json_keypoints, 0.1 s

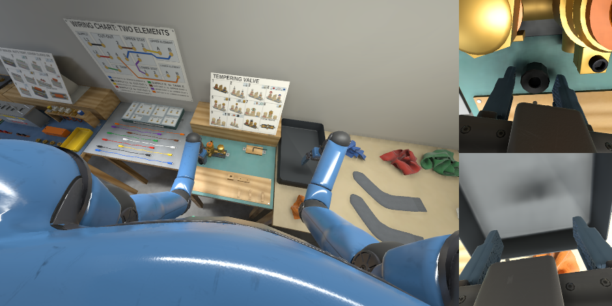R 530 -360 142, 0 0 -100, 0 -100 0, 94. L 495 273 22, 0 0 -100, -25 -97 0, 50. Base. Head 11 60. Camera 96 12 882, 49 9 -87, 19 -98 0
{"right": {"points": [530.2, -360.4, 262.1, 529.7, -303.0, 142.2, 530.1, -417.0, 141.9]}, "left": {"points": [495.5, 272.4, 142.4, 486.5, 238.6, 22.4, 504.4, 306.6, 22.5]}, "base": [0.0, 0.0, 0.000], "head": [0.188, 1.050]}

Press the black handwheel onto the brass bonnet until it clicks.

{"right": {"points": [530.2, -360.4, 262.1, 529.6, -303.1, 142.2, 530.2, -417.1, 141.9]}, "left": {"points": [495.6, 272.4, 136.1, 486.7, 238.6, 16.1, 504.5, 306.6, 16.2]}, "base": [-0.1, -0.1, 0.000], "head": [0.187, 1.050]}
